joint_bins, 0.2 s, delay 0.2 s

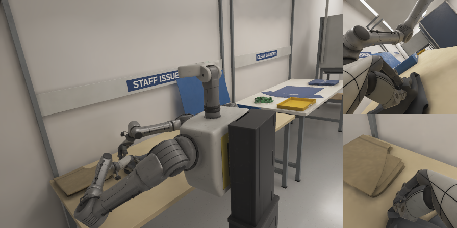R joints 66 30 -63 83 60 -65 75, 734 17 877, -27 40 -88, 96 1 -29, 0, tips 18 48 132, 24 60 135, 7 59 135, -11 54 131. L joints 42 40 -42 96 121 -50 -66, 589 9 868, -3 -64 -76, 3 76 -65, 0, tips 18 -46 133, 23 -61 135, 6 -62 136, -11 -55 131. Torso joints 689. Base. Camera -395 726 1549, 65 -70 -29, -75 -65 -11

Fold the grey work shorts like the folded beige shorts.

131 120 127 113 137 123 121 0 128 128 128 128 128 128 128 127 128 128 128 128 126 127 129 126 128 126 124 0 128 128 128 128 128 128 128 128 128 128 128 128 128 128 128 128
